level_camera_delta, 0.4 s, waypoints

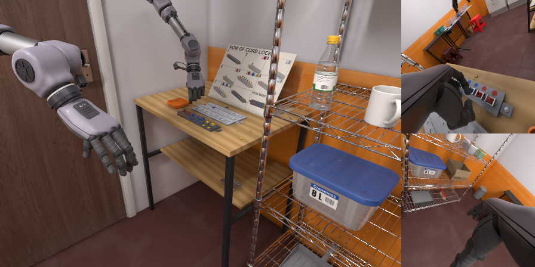R -205 303 479, 0 100 0, 94 0 -35, 96, tips 15 -12 123, 26 105 124, 5 106 125, -16 106 122, -40 102 103. L -44 414 1122, -1 100 0, -13 0 99, 2, tips 16 -34 107, 22 -59 109, 5 -44 74, -11 -40 65, -27 -37 59. Base. Camera 1273, 0 45 89, 100 1 0

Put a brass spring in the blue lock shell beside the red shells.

R500500500500500500500t500500500i500500500r500500500 L506518511500454499502t500501501i500499501m500500501r500500501l500500501 B500500500
